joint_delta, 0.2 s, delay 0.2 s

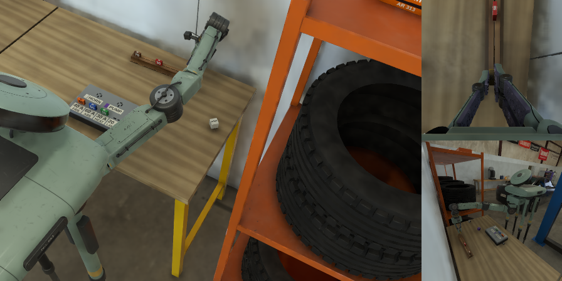R joints 27 102 -90 33 116 -98 96, 909 -33 83, -2 34 -94, 100 7 1, 8. Torso joints 618. Base. Camera -201 -571 1234, 57 21 -80, 45 -89 9

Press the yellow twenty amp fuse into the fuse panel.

R645553533785561539652492 B500500500
